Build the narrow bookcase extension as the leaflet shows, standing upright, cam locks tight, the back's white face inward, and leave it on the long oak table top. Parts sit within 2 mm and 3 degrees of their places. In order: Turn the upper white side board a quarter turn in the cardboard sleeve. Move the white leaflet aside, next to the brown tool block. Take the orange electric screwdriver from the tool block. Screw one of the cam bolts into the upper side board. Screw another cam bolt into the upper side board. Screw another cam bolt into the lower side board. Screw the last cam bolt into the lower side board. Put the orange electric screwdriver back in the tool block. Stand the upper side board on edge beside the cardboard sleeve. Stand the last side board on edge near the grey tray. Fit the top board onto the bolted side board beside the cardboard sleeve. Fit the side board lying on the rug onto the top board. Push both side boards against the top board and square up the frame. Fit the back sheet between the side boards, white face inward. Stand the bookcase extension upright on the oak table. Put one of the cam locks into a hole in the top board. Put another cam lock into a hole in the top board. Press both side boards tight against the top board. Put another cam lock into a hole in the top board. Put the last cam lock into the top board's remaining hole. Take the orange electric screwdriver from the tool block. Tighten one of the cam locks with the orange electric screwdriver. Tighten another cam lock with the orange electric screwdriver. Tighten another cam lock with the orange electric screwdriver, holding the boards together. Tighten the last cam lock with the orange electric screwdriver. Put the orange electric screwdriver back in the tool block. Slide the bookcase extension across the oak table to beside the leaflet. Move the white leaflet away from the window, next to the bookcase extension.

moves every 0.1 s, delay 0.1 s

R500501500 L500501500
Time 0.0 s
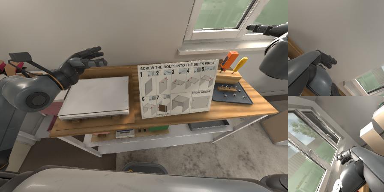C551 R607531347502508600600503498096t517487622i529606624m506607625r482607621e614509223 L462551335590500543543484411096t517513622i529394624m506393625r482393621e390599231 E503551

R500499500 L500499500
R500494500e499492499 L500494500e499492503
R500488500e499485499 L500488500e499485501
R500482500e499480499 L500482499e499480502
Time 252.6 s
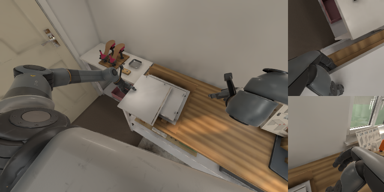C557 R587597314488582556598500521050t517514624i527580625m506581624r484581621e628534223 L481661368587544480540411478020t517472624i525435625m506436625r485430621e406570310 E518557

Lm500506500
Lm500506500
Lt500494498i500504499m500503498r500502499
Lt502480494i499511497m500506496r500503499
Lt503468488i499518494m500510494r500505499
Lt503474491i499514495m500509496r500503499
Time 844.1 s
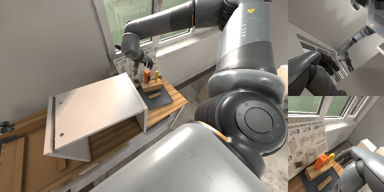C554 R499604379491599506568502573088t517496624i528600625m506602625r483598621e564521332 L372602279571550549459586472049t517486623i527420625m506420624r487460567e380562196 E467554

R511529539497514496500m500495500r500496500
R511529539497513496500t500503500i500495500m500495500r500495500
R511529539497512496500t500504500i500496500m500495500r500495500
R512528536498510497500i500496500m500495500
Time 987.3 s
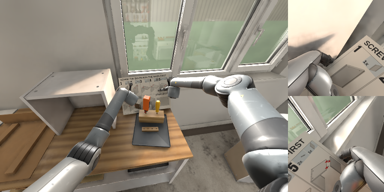C539 R548629428448553568585522548096t517489622i528600625m506605625r482605621e576552316 L465630411520553582597479489096t517512622i529399625m506395624r482395621e449602285 E491539

R493497490500501500500 L505497499500504500500
R493496489500501500500 L505496499501504500500
R493496490500501500500 L506495498501504500500
R493497490500501500500 L506495498500504500500
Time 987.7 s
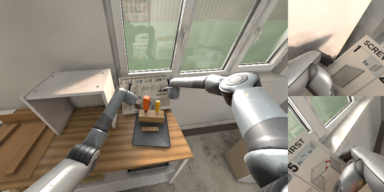C539 R549628425451553569586522545096t517489622i528600625m506605625r482605621e579550315 L465629410523553581597479486096t517512622i529399625m506395624r482395621e447604284 E491539

R493498492500501500500 L506497499
hold
hold
hold
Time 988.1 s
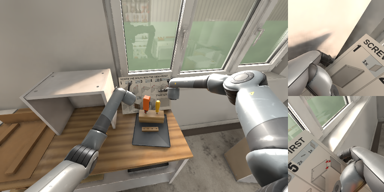C539 R549627422453553570588522542096t517489622i528600625m506605625r482605621e580548314 L465628410525554581596479484096t517512622i529399625m506395624r482395621e446604283 E491539

hold
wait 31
R492499498 L506498500
R492496498 L506495499
R493492497 L507492498
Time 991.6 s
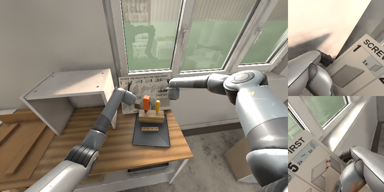C539 R549627422453553570588522542096t517489622i528600625m506605625r482605621e580548314 L465628410525554581596479484096t517512622i529399625m506395624r482395621e446604283 E491539

R493491497 L507490498
R493491497 L507490498
R493491497 L506490498
R493491497 L506490498
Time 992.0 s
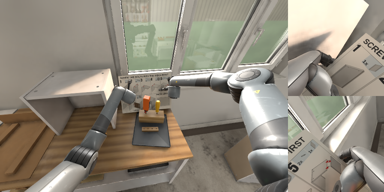C539 R549623421453553570588522542096t517489622i528600625m506605625r482605621e582545313 L465624409525554581596479484096t517512622i529399625m506395624r482395621e446605283 E491539

R493491497 L506490498
R493492497 L507491498
R493495498
L506498500
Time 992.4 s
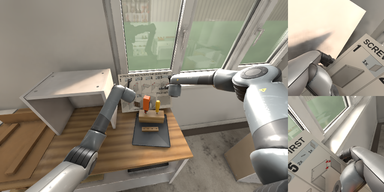C539 R549620420453553570588522542096t517489622i528600625m506605625r482605621e583543312 L465621408525554581596479484096t517512622i529399625m506395624r482395621e446605283 E491539

hold
hold
R492500500 L506498500
hold
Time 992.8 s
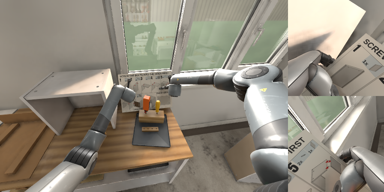C539 R549620420453553570588522542096t517489622i528600625m506605625r482605621e583543312 L465621408525554581596479484096t517512622i529399625m506395624r482395621e446605282 E491539

hold
hold
hold
hold
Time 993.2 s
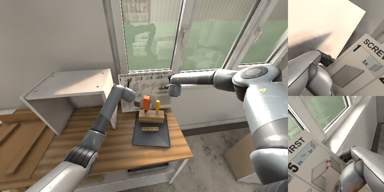C539 R549620421453553570588522542096t517489622i528600625m506605625r482605621e583543312 L465621408525554581596479484096t517512622i529399625m506395624r482395621e446605282 E491539

hold
hold
hold
hold
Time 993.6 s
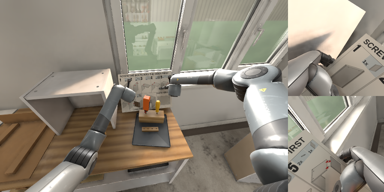C539 R549620421453553570588522542096t517489622i528600625m506605625r482605621e583543312 L465621408525554581596479484096t517512622i529399625m506395624r482395621e446605282 E491539

hold
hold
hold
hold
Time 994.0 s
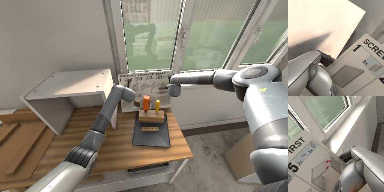C539 R549620421453553570588522542096t517489622i528600625m506605625r482605621e583543312 L465621408525554581596479484096t517512622i529399625m506395624r482395621e446605282 E491539

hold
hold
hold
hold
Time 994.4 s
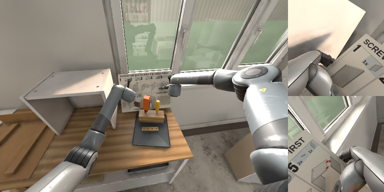C539 R549620421453553570588522542096t517489622i528600625m506605625r482605621e583543312 L465621408525554581596479484096t517512622i529399625m506395624r482395621e446605282 E491539

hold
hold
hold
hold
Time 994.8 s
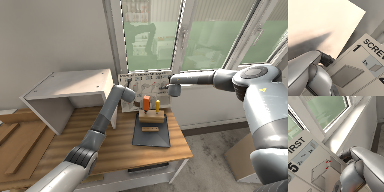C539 R549620421453553570588522542096t517489622i528600625m506605625r482605621e583543312 L465621408525554581596479484096t517512622i529399625m506395624r482395621e446605282 E491539

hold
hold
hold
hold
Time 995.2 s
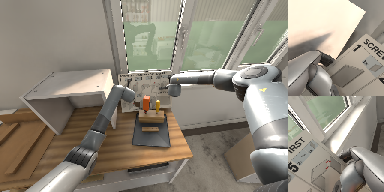C539 R549620421453553570588522542096t517489622i528600625m506605625r482605621e583543312 L465621408525554581596479484096t517512622i529399625m506395624r482395621e446605282 E491539

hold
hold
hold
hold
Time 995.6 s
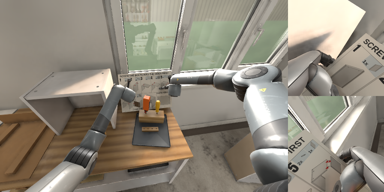C539 R549620421453553570588522542096t517489622i528600625m506605625r482605621e583543312 L465621408525554581596479484096t517512622i529399625m506395624r482395621e446605282 E491539

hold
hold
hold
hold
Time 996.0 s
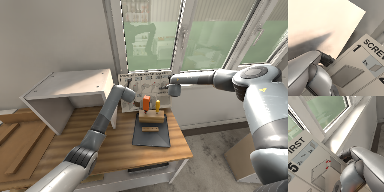C539 R549620421453553570588522542096t517489622i528600625m506605625r482605621e583543312 L465621408525554581596479484096t517512622i529399625m506395624r482395621e446605282 E491539

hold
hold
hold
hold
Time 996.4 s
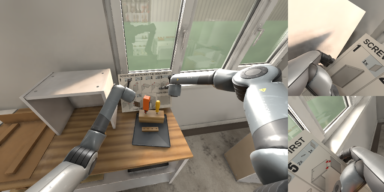C539 R549620421453553570588522542096t517489622i528600625m506605625r482605621e583543312 L465621408525554581596479484096t517512622i529399625m506395624r482395621e446605282 E491539

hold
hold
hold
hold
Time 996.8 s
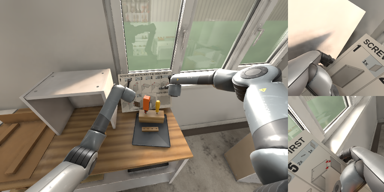C539 R549620421453553570588522542096t517489622i528600625m506605625r482605621e583543312 L465621408525554581596479484096t517512622i529399625m506395624r482395621e446605282 E491539

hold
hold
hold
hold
